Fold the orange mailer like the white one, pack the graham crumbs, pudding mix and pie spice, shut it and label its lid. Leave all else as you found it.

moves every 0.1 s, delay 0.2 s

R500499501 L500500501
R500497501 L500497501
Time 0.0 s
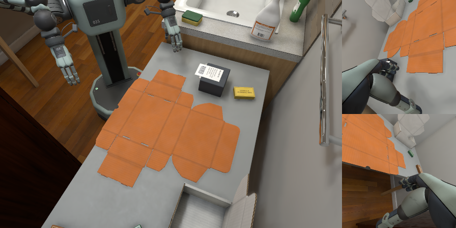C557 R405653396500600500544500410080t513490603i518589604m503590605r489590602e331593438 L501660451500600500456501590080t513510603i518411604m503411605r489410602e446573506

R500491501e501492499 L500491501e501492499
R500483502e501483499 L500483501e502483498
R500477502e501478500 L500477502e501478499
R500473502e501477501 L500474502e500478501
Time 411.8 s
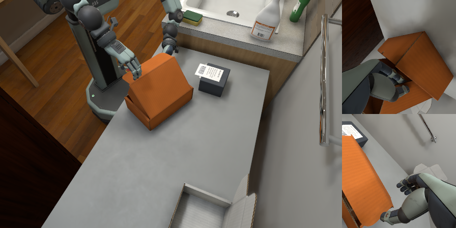C557 R470635384499600499581500441069t513499604i517580606m503580605r489581603e402562443 L504667412554519418584476549000t512471604i517461604m504462604r490456600e484595499

R520504508509510509500
hold
R498498501500500500500
hold
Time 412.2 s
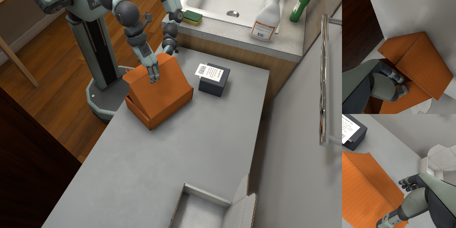C557 R481638388483597518566525429080t513490603i518588605m503589605r489590603e414571441 L504667412553519418584477549000t512471604i517461604m504462604r490456600e484595499

hold
hold
hold
hold
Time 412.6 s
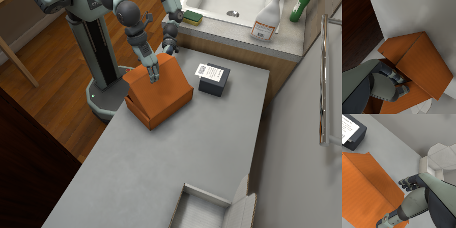C557 R481637388483597518566525429080t513490603i518588605m503589605r489590603e414572441 L504667412553519418584476549000t512471604i517461604m504462604r490456600e484595499

R498499500
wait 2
R500500501 Lm500501499
hold
R498503503498500498500 Lt498489496i499512493
R494509506493500494500 Lt500501500i500501500m500501500
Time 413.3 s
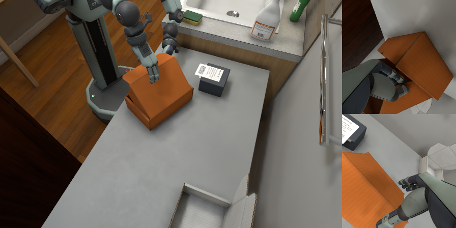C557 R481637387483597518566525429080t513490603i518588605m503589605r489590603e414572441 L504667412553519418584476549000t512471604i517461604m504462604r490456600e484595499

R491512509490500491500 Li500499500m500499500r500499500
R491513510490500490500
R491514509490500491500 Lt500500499i500498500m500499500r500498500
R491515508490500491500 Lt500500499i500498499m500498500r500498500
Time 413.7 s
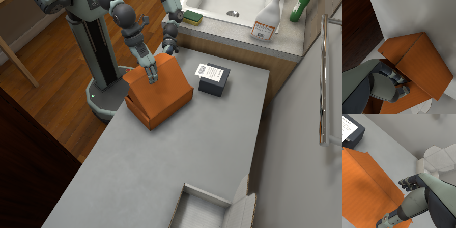C557 R478643390495600506568508427080t513490603i518588605m503589605r489590603e410565446 L504667412553519418584476549001t512474604i517459605m504461604r490455600e484595499

R492514508489500490500 Lt500504500i500493500m500494501r500495500
R492514509489501490500 Lt500508500i500485499m500490500r500491501
R493511508492500493500 Lt500507501i500484499m500489501r500491502
Rm501501500 Lt501503500i500491500m500490501r500495502
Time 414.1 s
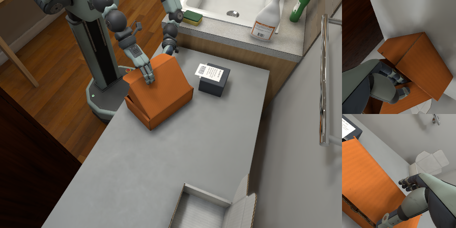C557 R475648392507599492568489427080t513490603i518588605m503589605r489590603e408562451 L504667412553519418584476549007t512476604i517456605m504457604r490451600e484595499

Lt501499500i500498501m500493501r500498501
R500500501500500500500 Lt501497500
Lt500497501
R499500501m500499500
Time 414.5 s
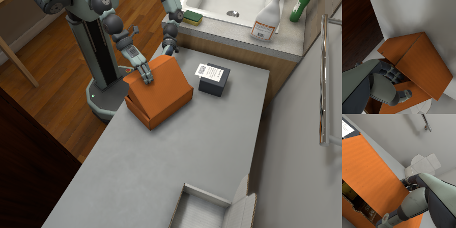C557 R474651393512598487567482428080t513489603i517589604m504590605r489590603e409562452 L504667412553519418584476549022t513480604i517444605m503445605r490444602e484595499

hold
Ri501500500 Lt500499500
Rm500499501 L499499500
Rm500498501
hold
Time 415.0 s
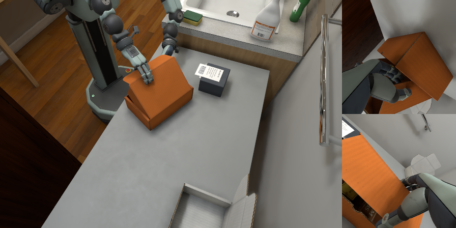C557 R474651393512598487567482428080t513489603i518589604m504590605r489590603e409562452 L504667412553519418584476549020t513477605i517445605m503445605r490444602e484595499

hold
L497498506500500508500
Rt500501500 L494496512500499515500
L495495515500499517500
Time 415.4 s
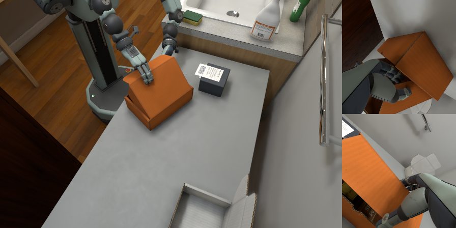C557 R474651393512598487567482428080t513489603i518589604m504590605r489590603e409562452 L503667413552524418585483549020t513477605i517445605m503445605r490444602e485595500

L496494514500499518500e515499515
Rm499498500 L497493515500499521500
L500492516500499523500
L503491516500499525500
